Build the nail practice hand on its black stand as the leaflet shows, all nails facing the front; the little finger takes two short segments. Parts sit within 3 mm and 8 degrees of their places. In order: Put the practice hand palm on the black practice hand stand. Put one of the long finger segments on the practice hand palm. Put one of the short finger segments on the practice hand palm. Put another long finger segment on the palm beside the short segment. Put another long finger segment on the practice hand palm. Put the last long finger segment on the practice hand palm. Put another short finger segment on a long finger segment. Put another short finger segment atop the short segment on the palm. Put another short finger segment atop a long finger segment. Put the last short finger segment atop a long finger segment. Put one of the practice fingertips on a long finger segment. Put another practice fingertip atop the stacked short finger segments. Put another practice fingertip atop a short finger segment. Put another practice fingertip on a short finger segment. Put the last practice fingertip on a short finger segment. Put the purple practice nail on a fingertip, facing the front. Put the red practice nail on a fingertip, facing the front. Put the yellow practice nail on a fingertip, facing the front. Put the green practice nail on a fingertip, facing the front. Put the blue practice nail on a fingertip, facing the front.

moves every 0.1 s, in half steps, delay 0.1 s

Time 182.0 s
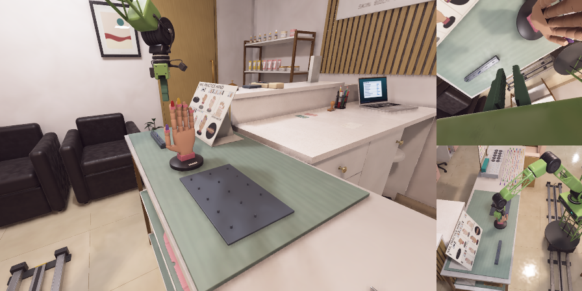C522 R448533452500600499511499401015e405416358

R447550581500554500500
R449550580501556502500
R449550580503556500500
R449552580502554499500
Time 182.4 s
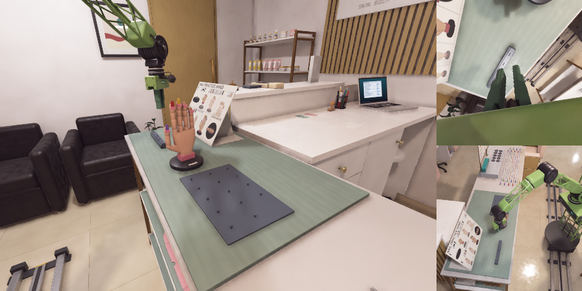C522 R437544470500600500469500405015e401429371

R447552581500554500500
R447552581500552500500
R449550580502548499500
R449550580502546499500
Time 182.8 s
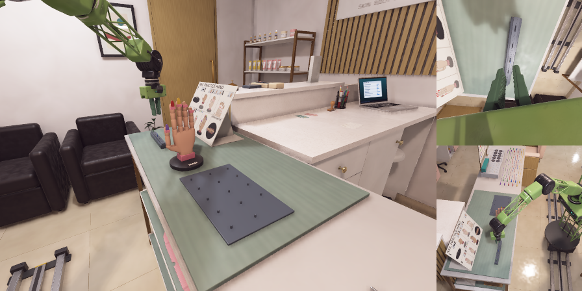C522 R426555488500600499435499424015e395445385

R452552578502540499500
R455554571501534502500
R463550558501526502500
R472544544502518499500
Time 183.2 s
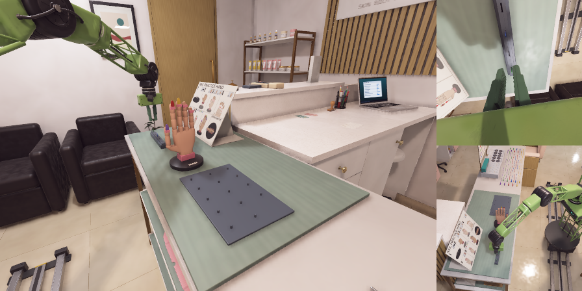C522 R416566504500600499416499446015e390463397

R482536527502510499500
R490526514
R496514505
R498504501
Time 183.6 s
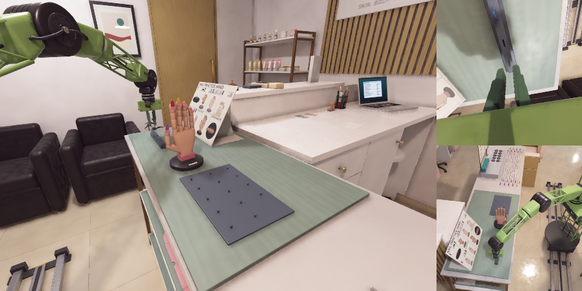C522 R412573509500600500413500451015e388474402

hold
hold
hold
hold
R500514500
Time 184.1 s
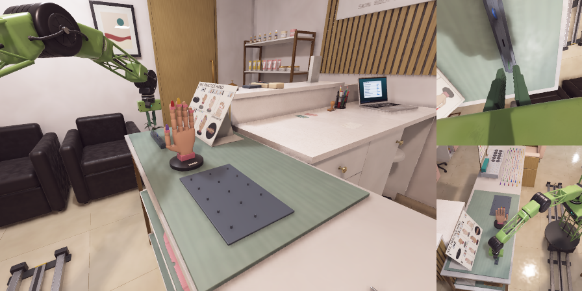C522 R412573509500600500413500451015e387474402

R500528500
R500532500
R500524500
R500514500
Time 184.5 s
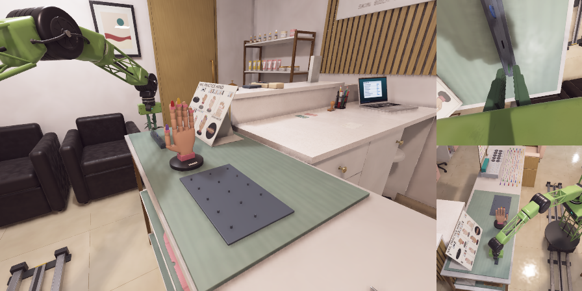C522 R412579509500600500413500451015e388476403

hold
hold
R500498500500500500484
hold
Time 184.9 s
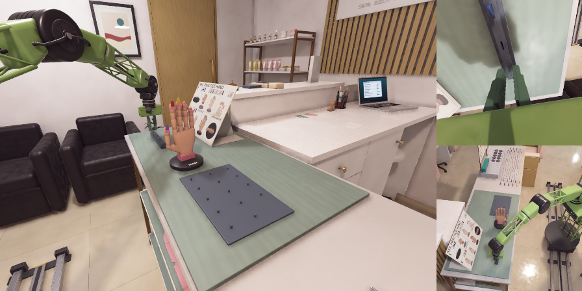C522 R412580509500600500413500451015e388477403

hold
hold
hold
hold
hold
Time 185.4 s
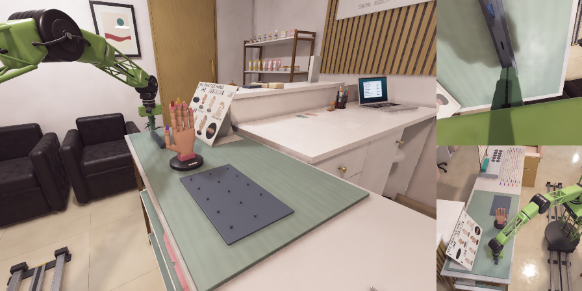C522 R412579509500600500413500451001e388477403

hold
hold
hold
R500478500
R502454496500498500500
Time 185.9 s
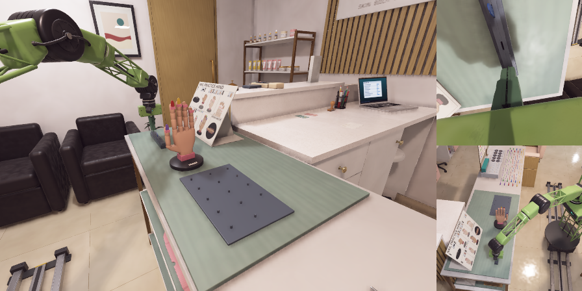C522 R412580509500600500413500451000e388477403

R516436477500488500500
R534438454500478500500
R547438438500472500500
R549444431498466501500
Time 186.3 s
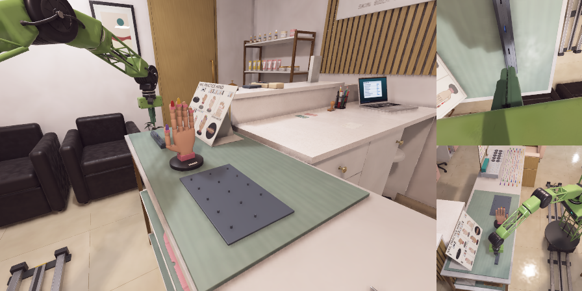C522 R419565501500600501421501439000e391461396

R551450430498460501500
R553454426498456501500
R553452426500454500500
R553454426499452498500
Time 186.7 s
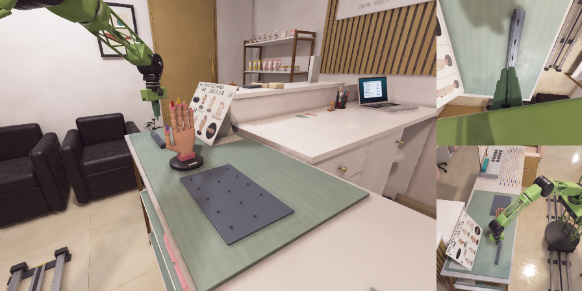C522 R430555485500600501444500417000e397444384

R553454426499450498500
R553454426498448501500
R553452426498448501500
R554454428500448500500
